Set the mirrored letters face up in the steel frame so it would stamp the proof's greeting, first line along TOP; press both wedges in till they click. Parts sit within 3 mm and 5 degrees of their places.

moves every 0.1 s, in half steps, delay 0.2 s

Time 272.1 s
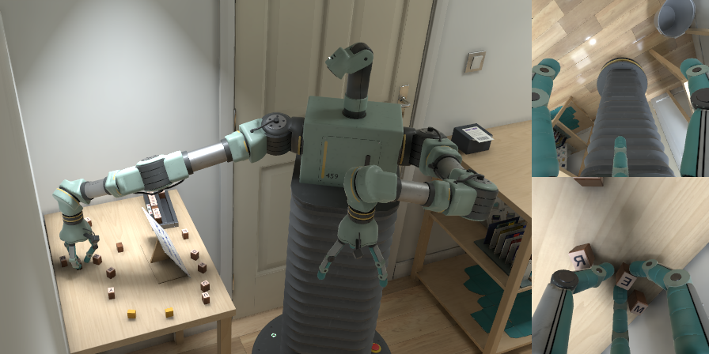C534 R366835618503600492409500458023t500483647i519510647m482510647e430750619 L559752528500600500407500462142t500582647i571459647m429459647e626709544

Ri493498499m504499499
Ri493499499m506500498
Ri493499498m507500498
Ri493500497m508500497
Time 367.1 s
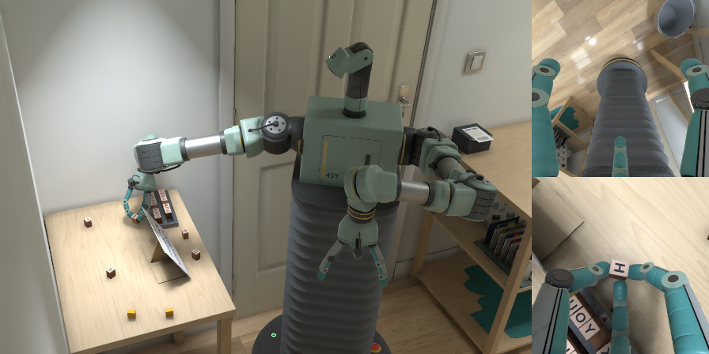C534 R401831672482584450432526568019t500479646i514509645m486508647e425749641 L559752528500600501407500462142t500582647i571459647m429459647e626710543

R505518507
R503510503
hold
hold
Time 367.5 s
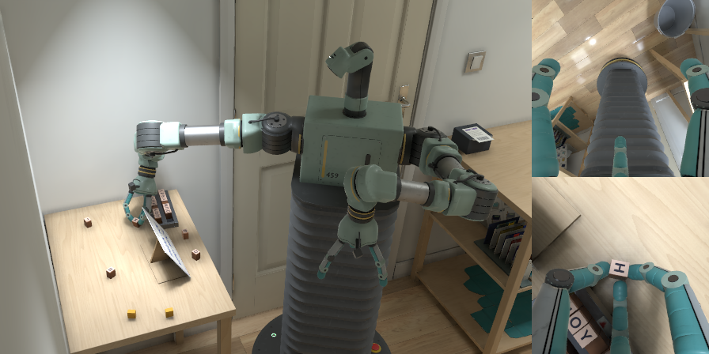C534 R401835673483585450432527568019t500479646i514509645m486508647e424740651 L559752529500600500407500462142t500582647i571459647m429459647e626710543

hold
hold
Rt500495500i510506499
Rt500491500i508505498
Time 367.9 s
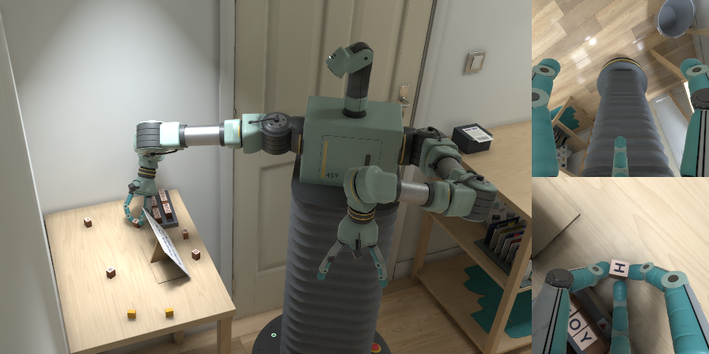C534 R401836672483585450432527569019t500479646i514509645m486508647e424740651 L559752528500600501407500462142t500582647i571459647m429459647e626710543

Rt500489500i508505498
Rt500496500i507504500
Rt500502500i503501502
Rt500505500i501499503
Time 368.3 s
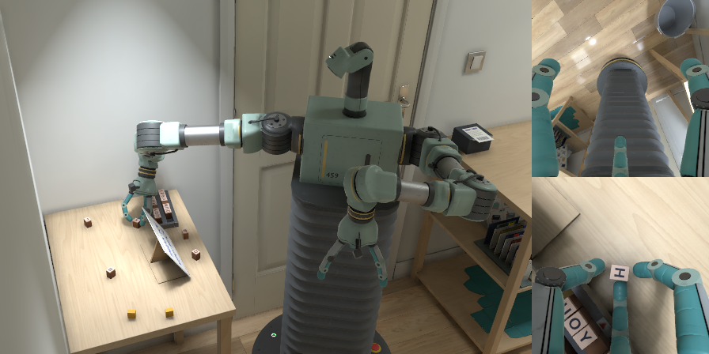C534 R401836673483585450432527569032t500469646i522514643m486508647e424740651 L559752529500600500407500462142t500582647i571459647m429459647e626710543

hold
hold
Ri499499501
hold
hold
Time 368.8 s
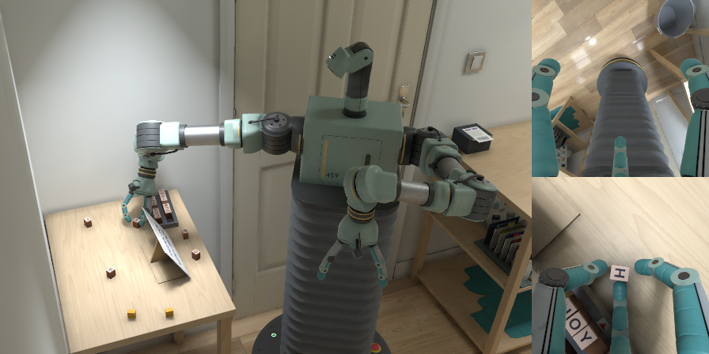C534 R401836673483585450432527569030t500474646i523514647m486508647e424740651 L559752529500600500407500462142t500582647i571459647m429459647e626710543

R502478502
R504460501505502497500e499494461
R504452499529508488500e503496394
R503456495556516478500e516510338
R500468492576520470500e537542305
R500480492579520468500e556578324
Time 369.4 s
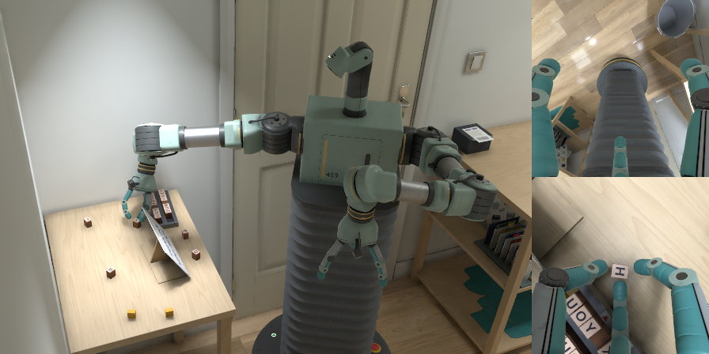C534 R402831673484588454434525571030t500474646i523514647m486508647e424739644 L559752529500600500407500462142t500582647i571459647m429459647e626710543

R503492497556514478500e550574384
Re531548445
R503498507
hold
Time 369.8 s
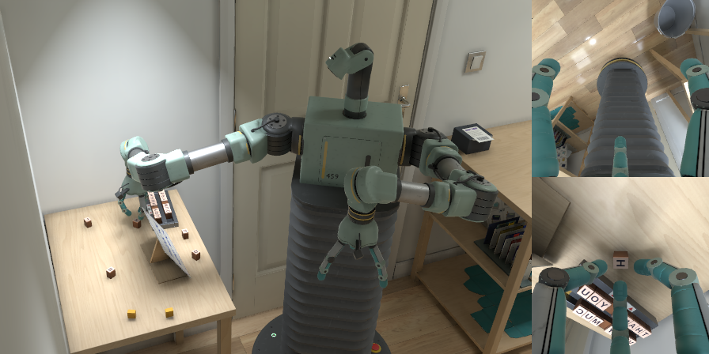C534 R402828672499600497445501584030t500474646i523514647m486508647e431749614 L559752528500600501407500462142t500582647i571459647m429459647e626710543

hold
Rm491506500
hold
Rm492505500
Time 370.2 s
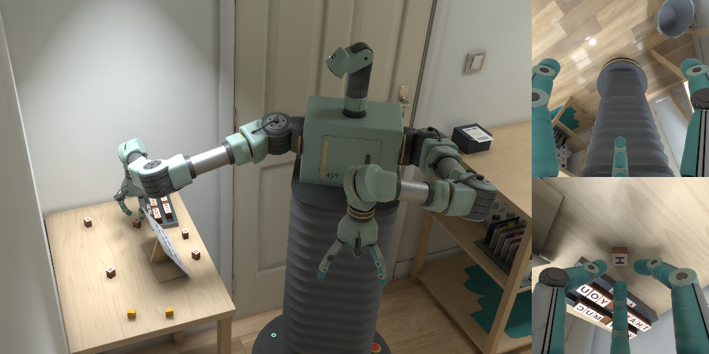C534 R402828673499600500446499584030t500474646i523514647m486508647e432751613 L559752529500600500407500462142t500582647i571459647m429459647e626710543

hold
hold
hold
hold
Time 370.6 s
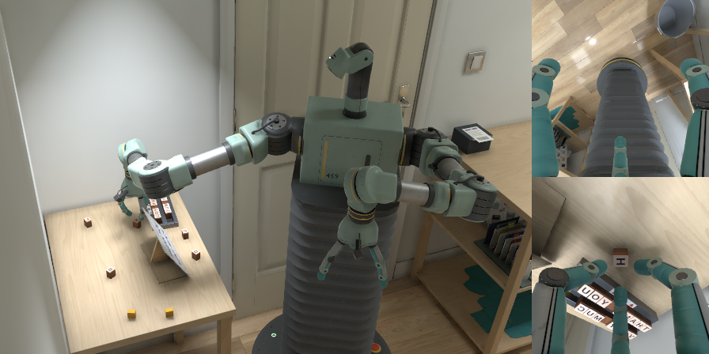C534 R402828673499600500446499584036t500474646i523514647m478513647e433751613 L559752528500600501407500462142t500582647i571459647m429459647e626710543

hold
hold
R502512502500500498500
R501528504
R501536504
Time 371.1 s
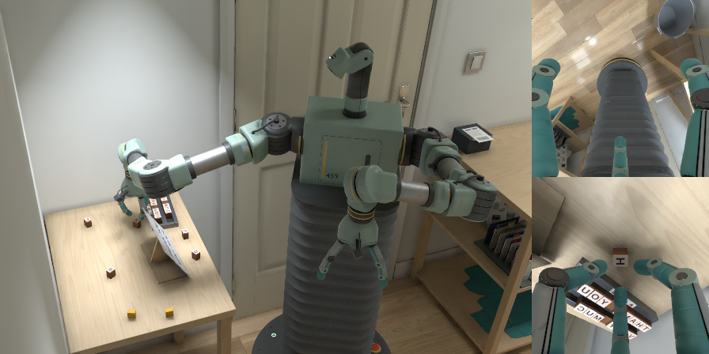C534 R402828673499600500446499584037t500474646i523514647m477513647e432751613 L559752528500600500407500462142t500582647i571459647m429459647e626710543

R502530502
R502518500
R504506501
hold
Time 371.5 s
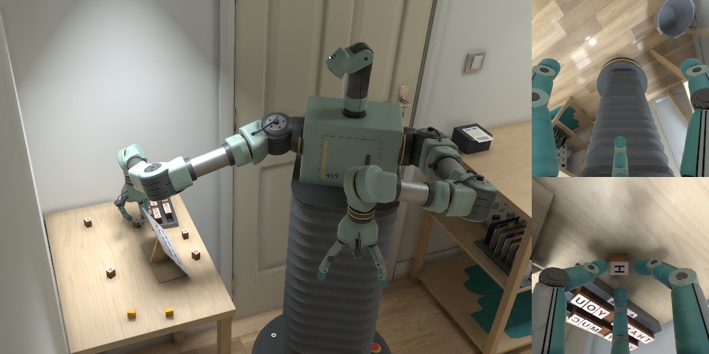C534 R402834673500600501446500584037t500474646i523514647m477513647e433754614 L559752529500600500407500462142t500582647i571459647m429459647e626710543

hold
hold
Rt500507500i493496500
hold
hold
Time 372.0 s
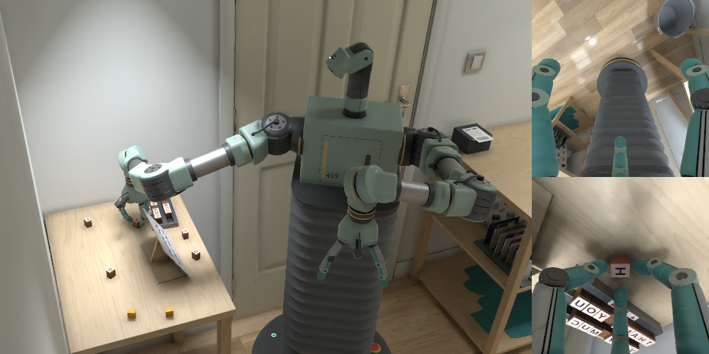C534 R402834673500600501446500584037t500474646i523513647m477513647e433754614 L559752528500600500407500462142t500582647i571459647m429459647e626710543

hold
Rt500503500i497498499
Rt500504500i496497498
Rt500505500i496495498
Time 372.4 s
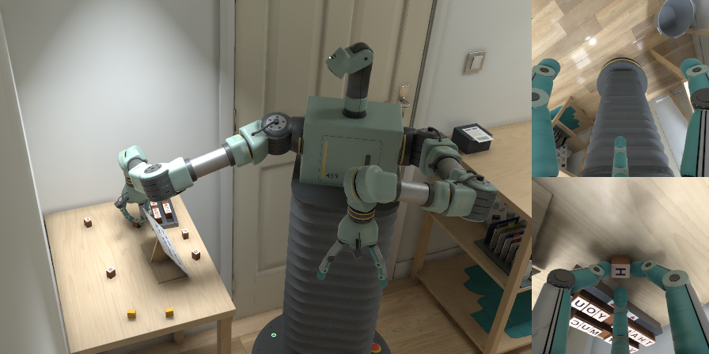C534 R402834673500600501446500584029t500480647i518511647m477513647e433754614 L559752528500600500407500462142t500582647i571459647m429459647e626710543

Ri495494497
Rt500504499i495493497
Rt500504498i495492497
hold
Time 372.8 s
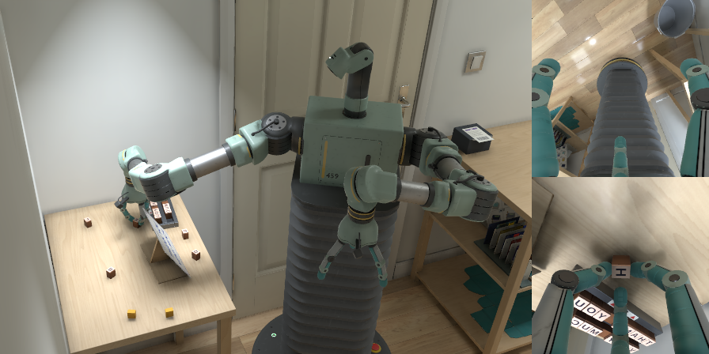C534 R402834673500600501446500584027t500481648i517511647m477513647e433754614 L559752528500600500407500462142t500582647i571459647m429459647e626710543

hold
R502476502
R502454502498496500500
R506438501498482500500
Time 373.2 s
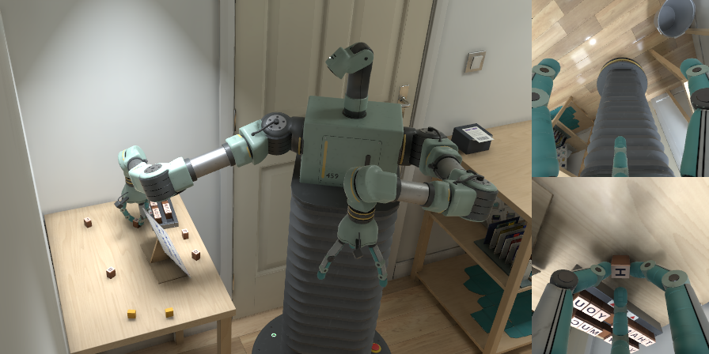C534 R402834673500600501446500584027t500481647i517510647m477513647e433754614 L559752529500600500407500462142t500582647i571459647m429459647e626710543

R510440500498462498500
R518458502498432498500
R524478503499406496500
R530492505499388494500
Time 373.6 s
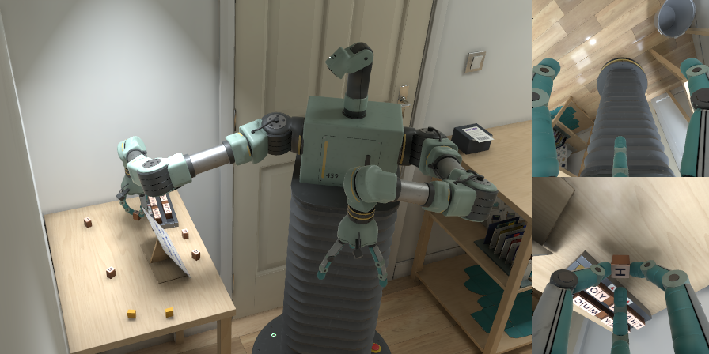C534 R403825673501600500434501576027t500481647i517510647m477513647e432749613 L559752528500600500407500462142t500582647i571459647m429459647e626710543

R530496503501382494500
R530496503501382494500
R530498503501382494500e504474482
R530498503503382495500e503474484
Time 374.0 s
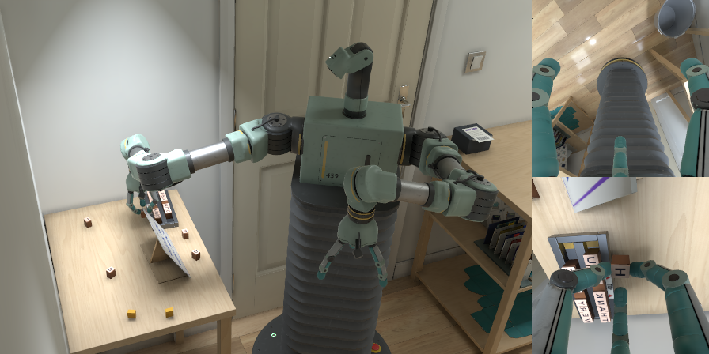C534 R407823674504600502402503519027t500481647i517510647m477513647e431744612 L559752529500600500407500462142t500582647i571459647m429459647e626710543

R530498503503382497500
R530496503505382497500
R532496503505382497500
R533496501506380499500
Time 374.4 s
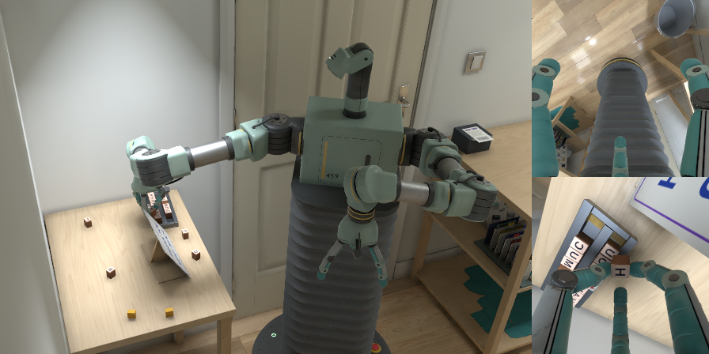C534 R412824674504600506414506449027t500481647i517510647m477513647e432739610 L559752528500600500407500462142t500582647i571459647m429459647e626710543

R533498501504380499500
R532498503506380501500
R532498505506382501500
R532496505505384503500
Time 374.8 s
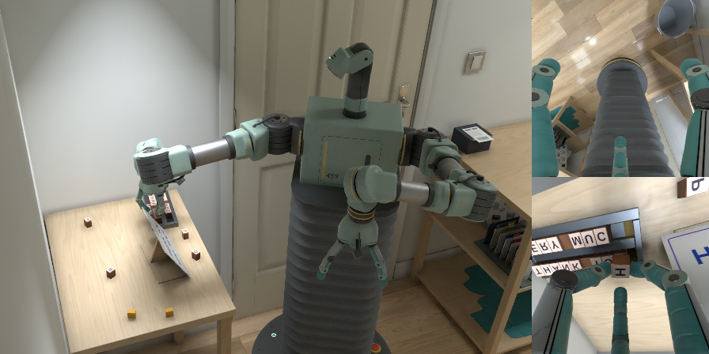C534 R417823674498599510470509405027t500481647i517510647m477513647e433736607 L559752528500600500407500462142t500582647i571459647m429459647e626710543

R530496505503386503500
R530498505503386503500
R530498505503386505500
R532498505501386504500
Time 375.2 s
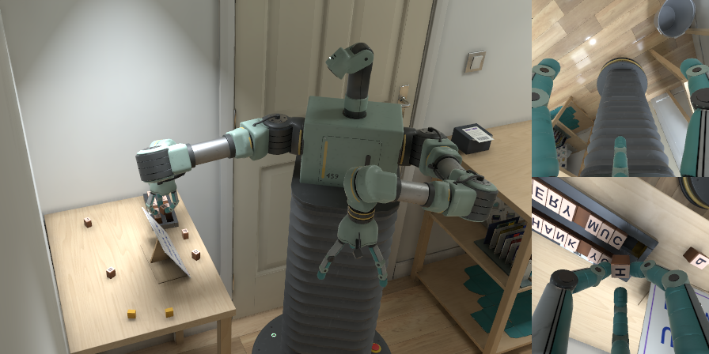C534 R422823675489599508539512409027t500481647i517510647m477513647e433734607 L559752528500600500407500462142t500582647i571459647m429459647e626710543

R530496505501386506500
R526500504499402504500
R520506504499422504500
R514506503500452502500
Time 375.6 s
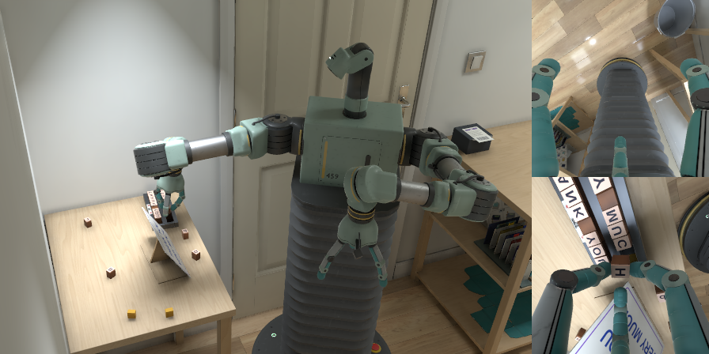C534 R427823675483599500588515455027t500481647i517510647m477513647e430734613 L559752529500600500407500462142t500582647i571459647m429459647e626710543

hold
hold
hold
hold
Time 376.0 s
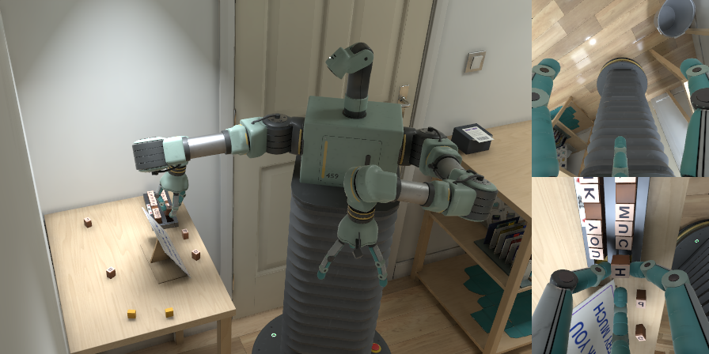C534 R429825675483598495597516481027t500481647i517510647m477513647e428734618 L559752529500600500407500462142t500582647i571459647m429459647e626710543

R501512504496500501500
R503526507493500503500
R502530509493500503500
R503522507
R503512505
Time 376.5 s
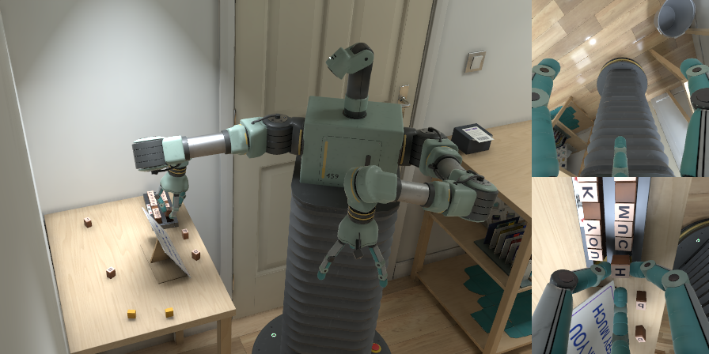C534 R429827675482598493597516480027t500481647i517510647m477513647e427734621 L559752528500600500407500462142t500582647i571459647m429459647e626710543

hold
R503500503501500496500
R500500502502500492500
R496502501505500487500
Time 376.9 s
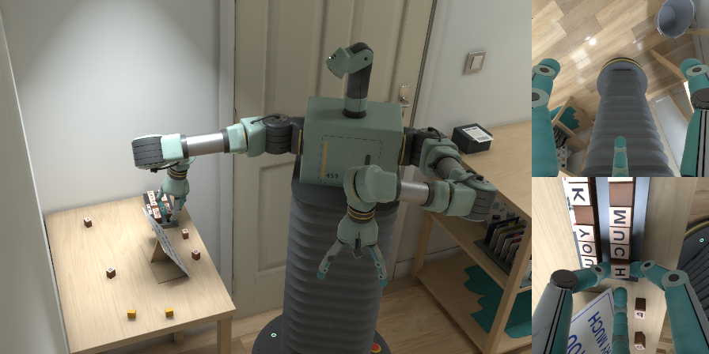C534 R429830676482598491597516480027t500481647i517510647m477513647e427735624 L559752529500600500407500462142t500582647i571459647m429459647e626710543

R494504501506500481500
R494506501506500481500
R495506503505500485500
R497504503504500491500
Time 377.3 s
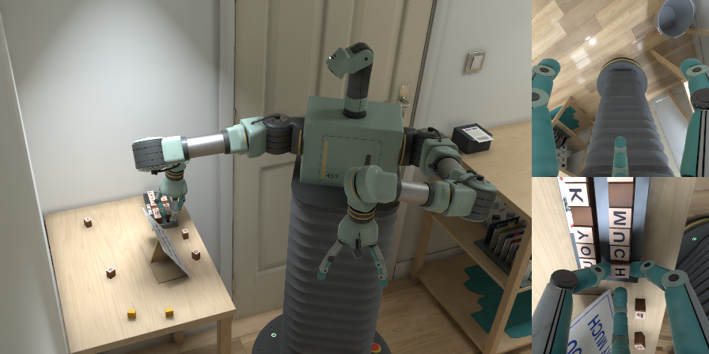C534 R429831676489599494598510481027t500481647i517510647m477513647e427736621 L559752529500600500407500462142t500582647i571459647m429459647e626710543

hold
hold
hold
Rt500495500i506504500
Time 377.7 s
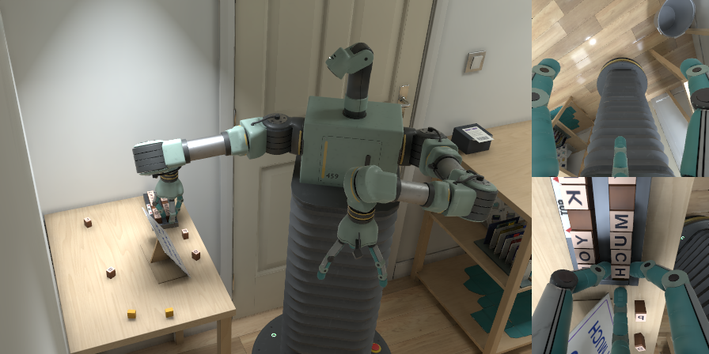C534 R428832676497600496598503481027t500481647i517510647m477513647e428737619 L559752528500600500407500462142t500582647i571459647m429459647e626710543

Rt500492500i510506500
Rt500490499i510506499
Rt500491500i506503500
Rt500493501i499499500
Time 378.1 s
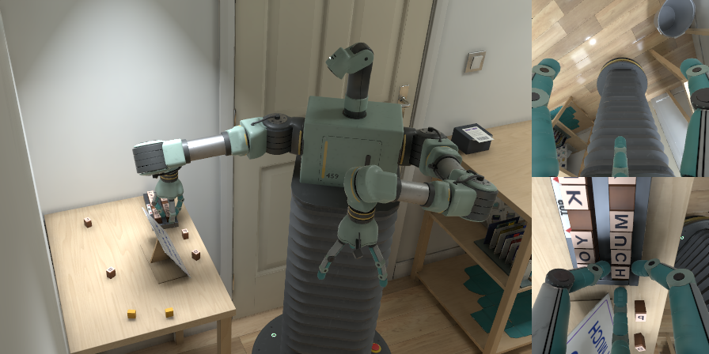C534 R428832676497600497598503481034t500477647i523513647m477513647e428737619 L559752528500600500407500462142t500582647i571459647m429459647e626710543

Rt500496503i496498501
Rt500499504
Rt500502504i497498500
Rt500503503
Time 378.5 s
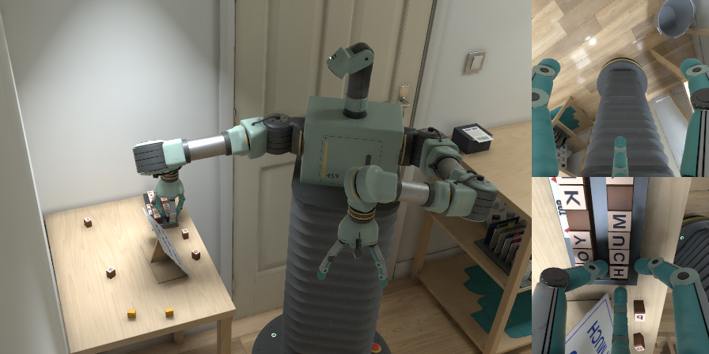C534 R428832676497600497598503481036t500475647i524514647m477513647e428737619 L559752529500600500407500462142t500582647i571459647m429459647e626710543

Rt500504501
Rt500502499
Rt500500496
Rt500498497
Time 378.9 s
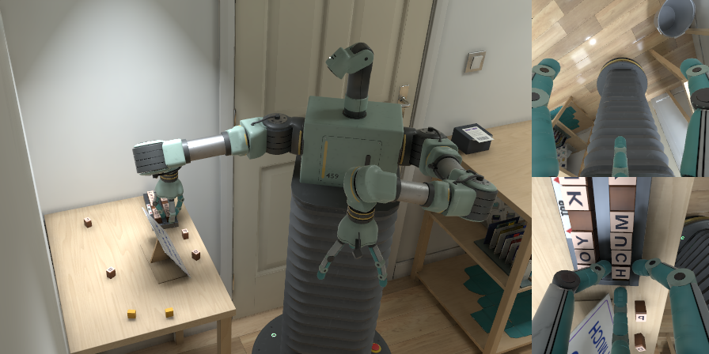C534 R428832676496600496598503481032t500479650i522512647m477513647e428737619 L559752529500600500407500462142t500582647i571459647m429459647e626710543

Rt500498499
R504494501i501501500
R502478500
R505456497
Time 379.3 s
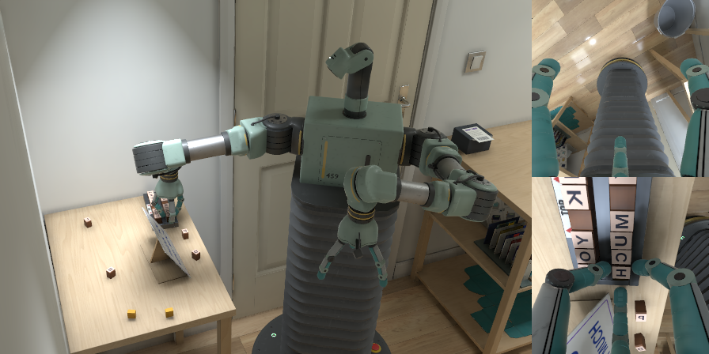C534 R428832676496600496598503481032t500478647i522512647m477513647e428737619 L559752528500600500407500462142t500582647i571459647m429459647e626710543

R515428481
R528408455t500501500
R546396414
R558394378498500498500e578428364
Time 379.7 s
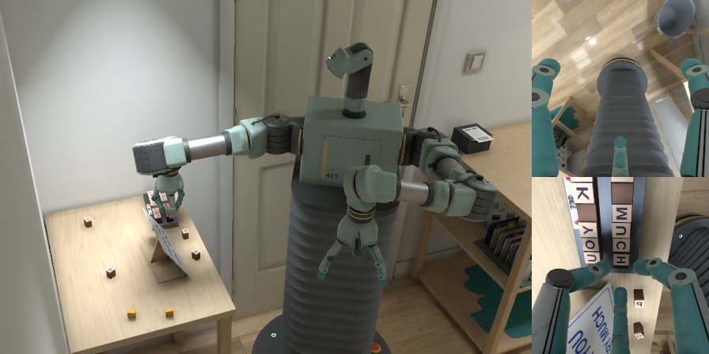C534 R429824674496600497598503481034t500478647i523513647m477513647e429735616 L558752529500600500407500462142t500582647i571459647m429459647e626710543

R563406354e604426347
R561424348498502498500e626436348
R552452348e646460352
R544478348501502496500
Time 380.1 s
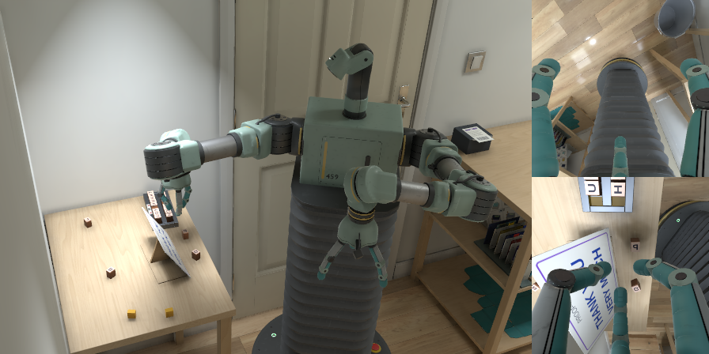C534 R438807653497600496598502481033t500479647i523513647m477513647e441723594 L559752528500600501407500462142t500582647i571459647m429459647e626710543

R536496348
R528498348
R518498346498500498500
R510498344e653508446
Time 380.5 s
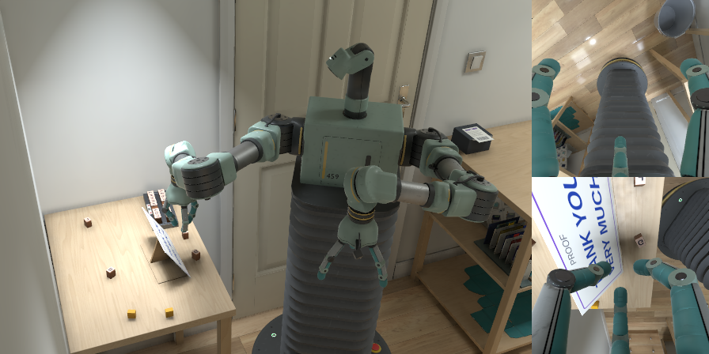C534 R445803625498600498598501479033t500479647i523513647m477513647e468719570 L559752528500600500407500462142t500582647i571459647m429459647e626710543

R502504343498500498500e633514462
R495516341
R484546341498502498500
R480578344
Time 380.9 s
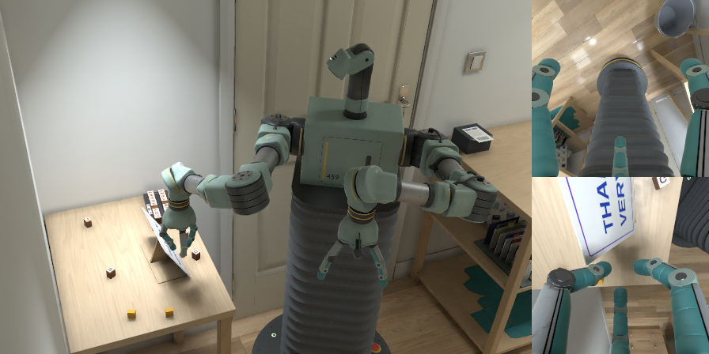C534 R447804597500600498598500480033t500479647i523513647m477513647e495720558 L559752528500600500407500462142t500582647i571459647m429459647e626710543

R480600370
R482604406e507598504
R489586450
R494562482
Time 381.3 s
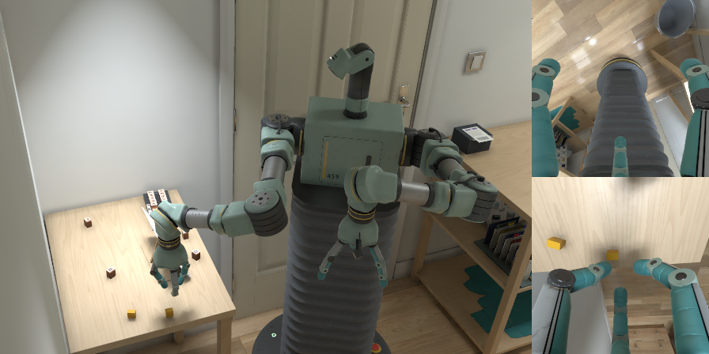C534 R443817571501600498598499479033t500479647i523513647m477513647e507734556 L559752528500600500407500462142t500582647i571459647m429459647e626710543

R498532500
hold
R501500504500500500500
hold
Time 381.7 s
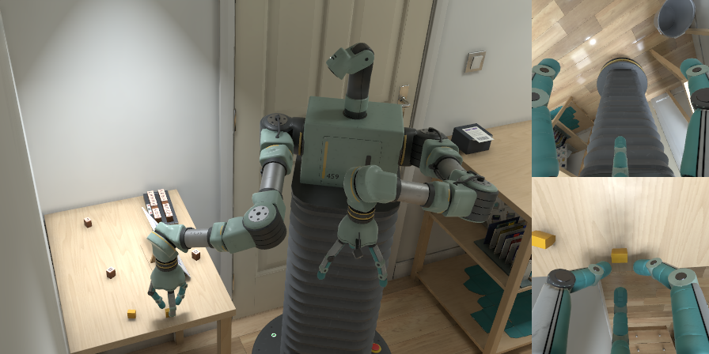C534 R442828566501600497598499479033t500479647i523513647m477513647e507745557 L559752529500600500407500462142t500582647i571459647m429459647e626710543

hold
R500504502500498500500t500495500
R500512502500496500500
R500522502
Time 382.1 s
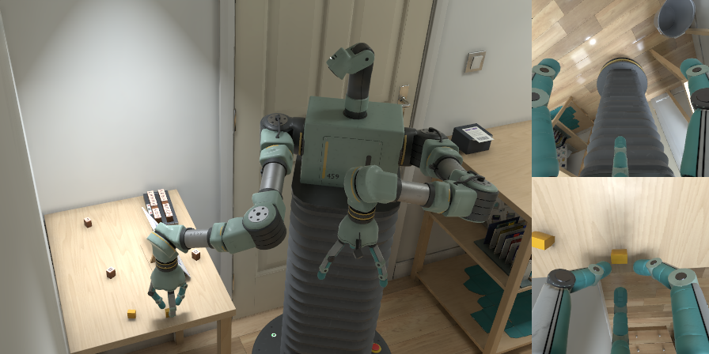C534 R442828566501600497598499479033t500479647i523513647m477513647e507745557 L559752528500600500407500462142t500582647i571459647m429459647e626710543

R500526502
R502524502
R501520504
R502510502
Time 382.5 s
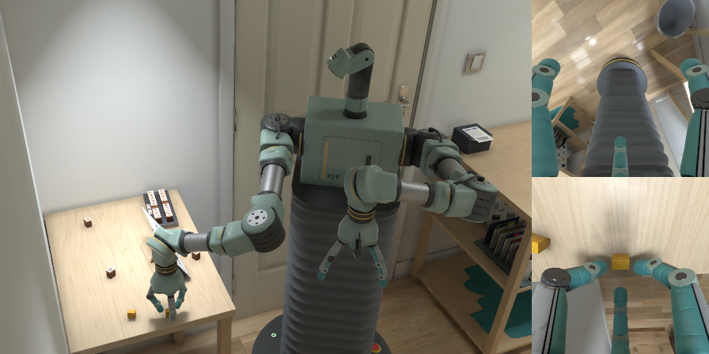C534 R442833566501600498598498481036t500474647i523513647m477513647e506748557 L559752528500600500407500462142t500582647i571459647m429459647e626710543

hold
hold
R502496502500498500500
hold
hold
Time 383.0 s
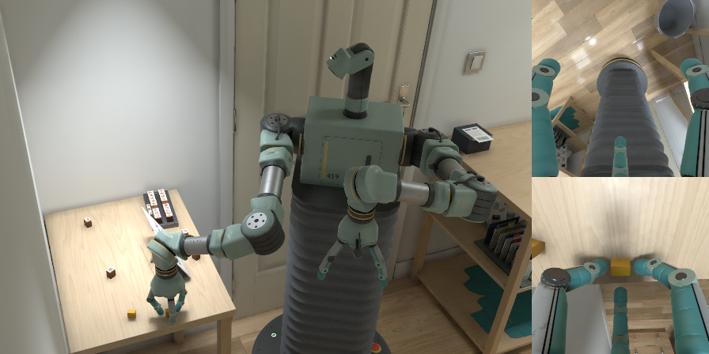C534 R442835566501600498598498481036t500474647i523513647m477513647e506750558 L559752528500600500407500462142t500582647i571459647m429459647e626710543

Rt500507500i494496500m508495500
Rm508495502
Rm508495502
Rm510494499
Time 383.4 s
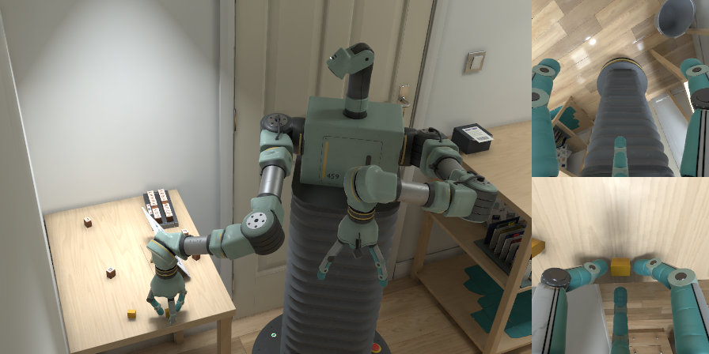C534 R442835567501600498598498481034t500475647i522513647m478513647e506750558 L559752528500600500407500462142t500582647i571459647m429459647e626710543

Rt500502499i497498499
Rt500503498i495497498
Rt500504497i494496497
Rt500505498i494495497
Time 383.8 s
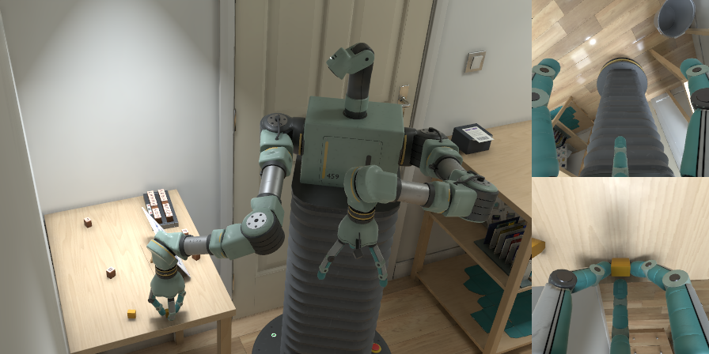C534 R442835567501600498598498481019t500480647i518511647m489506647e506750558 L559752528500600500407500462142t500582647i571459647m429459647e626710543

Rt500505498i495494497
Rt500505499i496492497
hold
hold
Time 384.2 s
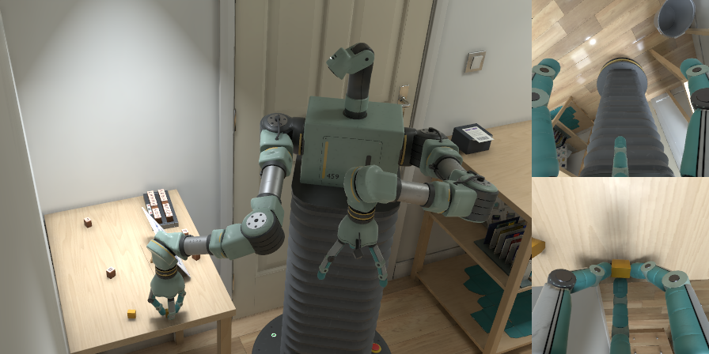C534 R442835567501600498598498481016t500481646i516511647m492505647e506750558 L559752528500600500407500462142t500582647i571459647m429459647e626710543

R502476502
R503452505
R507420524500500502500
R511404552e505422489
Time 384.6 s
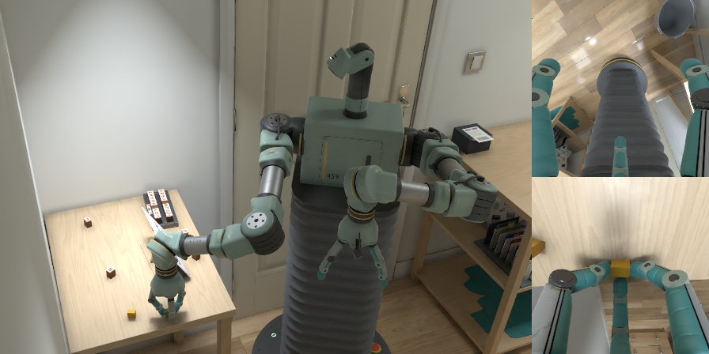C534 R442834567501600498598498481016t500480647i517510647m492505647e506750558 L559752528500600500407500462142t500582647i571459647m429459647e626710543

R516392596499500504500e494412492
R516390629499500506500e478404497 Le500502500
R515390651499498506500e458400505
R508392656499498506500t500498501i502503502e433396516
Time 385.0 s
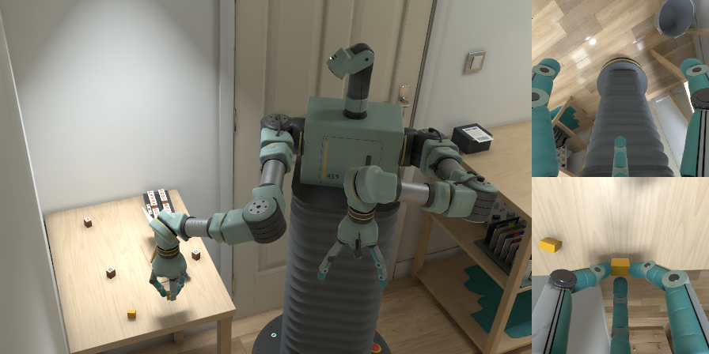C534 R443819574500600497598500481016t500480647i517510647m492505647e506737556 L559752528500600500407500462142t500582647i571459647m429459647e626710543

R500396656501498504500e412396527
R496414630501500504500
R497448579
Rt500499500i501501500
